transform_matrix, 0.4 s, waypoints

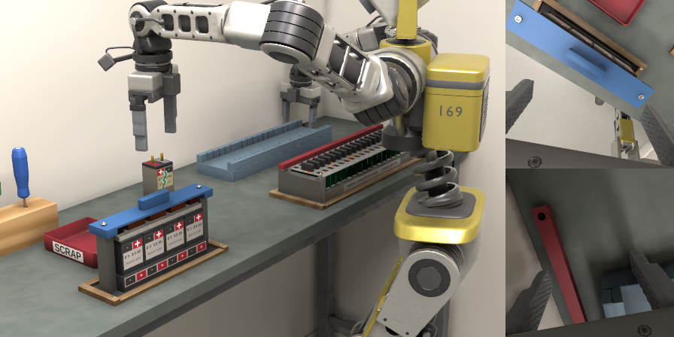R 433 -582 28, 6 -2 -100, -94 33 -6, 80. L 419 381 265, 0 0 -100, 0 -100 0, 110. Base. Camera -231 1699 687, 32 -89 -32, -94 -33 -1
right matrix: -0.331 -0.942 0.056 0.433 -0.944 0.331 -0.019 -0.582 -0.001 -0.060 -0.998 0.028; gripper: 0.080
left matrix: 1.000 0.001 0.001 0.419 0.001 -1.000 0.000 0.381 0.001 0.000 -1.000 0.265; gripper: 0.110
base: 0.000 0.000 0.000

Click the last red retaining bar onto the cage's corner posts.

right matrix: -0.332 -0.942 0.057 0.434 -0.943 0.331 -0.020 -0.582 0.000 -0.061 -0.998 0.020
left matrix: 1.000 0.001 0.000 0.419 0.001 -1.000 0.000 0.381 0.000 0.000 -1.000 0.265
